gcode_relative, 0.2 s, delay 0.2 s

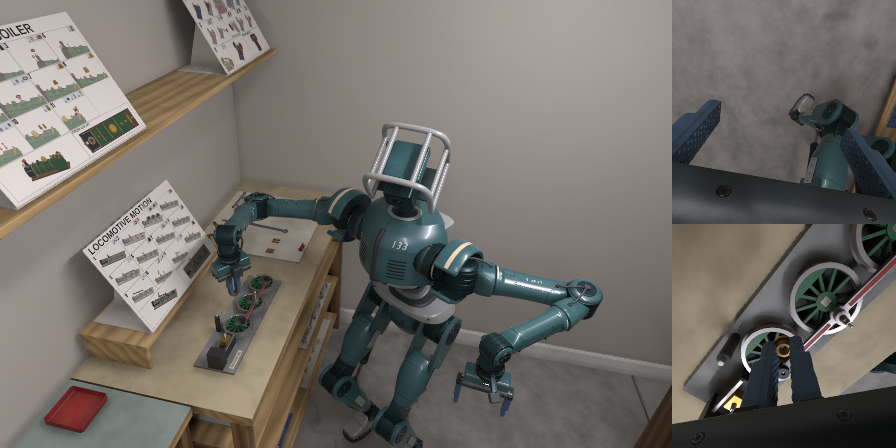R 446 -318 119, -1 0 -100, -100 7 1, 12. L 189 420 33, 0 0 -100, 42 -91 0, 110. Base. Camera 1050 703 1107, -61 -59 -54, -71 71 2

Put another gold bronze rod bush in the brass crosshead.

T1 G91 G1 X29.8 Y26.7 Z-1.4 A0.2 B0.0 C2.0 S0.0
